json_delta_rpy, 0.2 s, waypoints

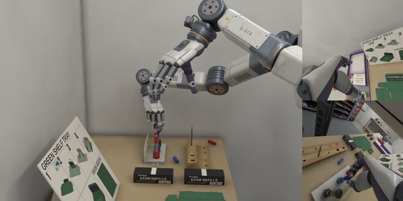R 401 -612 128, 0 -1 -100, 4 100 -1, 20, tips 15 29 125, 23 64 126, 6 64 125, -10 41 66, -22 39 59. L 625 -9 451, 0 0 -100, -100 0 0, 96, tips 15 12 123, 21 -106 124, 4 -106 125, -13 -107 122, -28 -104 102. Base. Camera 1090 915 718, -38 -88 -27, -92 40 0

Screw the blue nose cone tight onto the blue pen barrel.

{"right": {"position": {"x": -0.6, "y": 0.1, "z": 1.3}, "rotation": {"roll": 0.0, "pitch": 0.0, "yaw": 11.0}, "grip": 0.10, "thumb": {"thumb_x": 0.0, "thumb_y": 6.0, "thumb_z": 0.0}, "index": {"index_x": 0.0, "index_y": -6.0, "index_z": 0.0}, "middle": {"middle_x": 0.0, "middle_y": -5.0, "middle_z": 0.0}, "ring": {"ring_x": 0.0, "ring_y": 0.1, "ring_z": 0.1}, "little": {"little_x": 0.3, "little_y": -0.1, "little_z": 0.0}}, "left": {"position": {"x": -0.5, "y": 0.6, "z": -0.5}, "rotation": {"roll": -0.1, "pitch": 0.0, "yaw": 0.0}}}
